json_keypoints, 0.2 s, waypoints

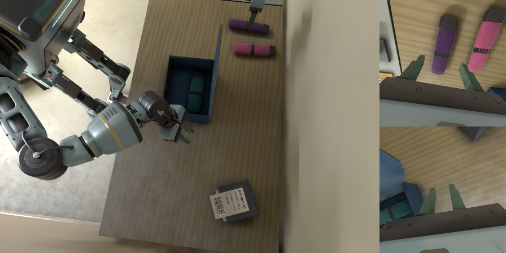R 632 -163 106, 50 3 -86, 8 -100 1, 30. L 661 425 95, -2 1 -100, 21 -98 -1, 78. Base. Camera 742 -395 986, -13 29 -95, 91 40 0
{"right": {"points": [572.3, -166.0, 210.2, 630.5, -137.7, 106.1, 634.5, -187.5, 106.8]}, "left": {"points": [662.6, 424.3, 214.7, 670.8, 377.4, 94.2, 650.6, 473.2, 95.3]}, "base": [0.0, 0.0, 0.000]}

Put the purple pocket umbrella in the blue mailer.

{"right": {"points": [572.0, -166.0, 210.5, 630.2, -137.6, 106.4, 634.2, -187.4, 107.1]}, "left": {"points": [662.8, 423.0, 215.1, 671.5, 376.7, 94.4, 651.5, 472.6, 95.9]}, "base": [0.1, 0.0, 0.000]}
